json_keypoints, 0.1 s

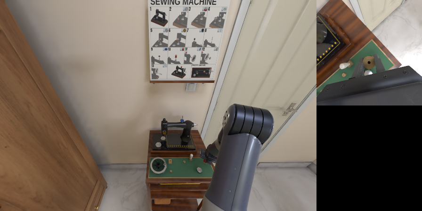R 464 -190 95, 38 -18 -91, -42 -91 0, 30. Base. Head 0 32. Camera 31 153 810, 85 0 -53, 0 -100 0
{"arm": {"points": [418.5, -168.2, 203.4, 475.0, -167.4, 94.6, 453.8, -212.5, 94.7]}, "base": [0.0, 0.0, 0.000], "head": [0.001, 0.558]}

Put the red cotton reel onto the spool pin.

{"arm": {"points": [442.5, -148.7, 249.0, 497.7, -146.7, 140.2, 481.8, -187.7, 140.3]}}
